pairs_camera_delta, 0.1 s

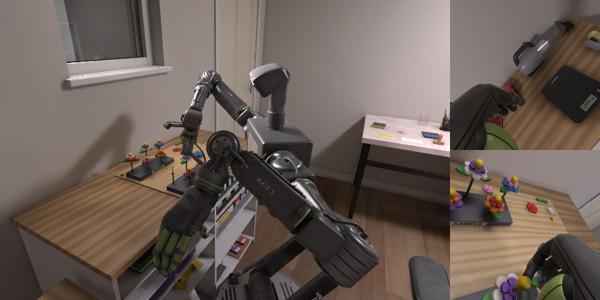R -177 13 1208, -2 91 40, -30 -39 87, 4, tips 17 33 106, 18 59 108, 6 45 64, -10 43 57, -22 42 52. L -86 202 544, -1 92 39, 70 -28 66, 96, tips 15 12 123, 21 -106 124, 4 -106 125, -13 -107 122, -28 -104 102. Base. Camera 637, 1 -92 -40

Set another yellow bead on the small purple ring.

R: position x=+4 y=+7 z=+1 rotation rx=-0.2 ry=+0.1 rz=-0.6 grip=-4 thumb thumb_x=+0 thumb_y=+1 thumb_z=-1 index index_x=+0 index_y=-3 index_z=-2 middle middle_x=+0 middle_y=+0 middle_z=+0 ring ring_x=+0 ring_y=+0 ring_z=+0 little little_x=+0 little_y=+0 little_z=+0 | L: position x=+0 y=+0 z=+0 | base forward=+0 left=+0 turn_left=+0.0
